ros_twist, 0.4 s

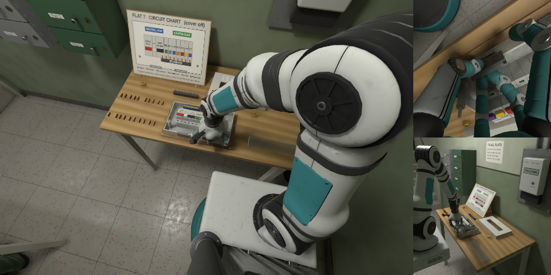R 343 264 61, 4 4 -100, 100 6 4, 10, tips 0 -10 147, 62 -20 146, 7 13 147, -9 12 146, -62 -20 146. Base. Camera 2 202 760, 43 10 -90, 23 -97 0

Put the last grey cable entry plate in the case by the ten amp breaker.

twist: {linear: {x: 0.000, y: 0.002, z: -0.015}, angular: {x: -0.05, y: 0.01, z: 0.00}}
gripper: {position: 0.000}
thumb: {thumb_x: 0.000, thumb_y: 0.000, thumb_z: 0.000}
index: {index_x: 0.000, index_y: 0.000, index_z: 0.000}
middle: {middle_x: 0.000, middle_y: 0.000, middle_z: 0.000}
ring: {ring_x: 0.000, ring_y: 0.000, ring_z: 0.000}
little: {little_x: 0.000, little_y: 0.000, little_z: 0.000}
cmd_vel: {linear: {x: 0.000, y: 0.000}, angular: {z: 0.000}}
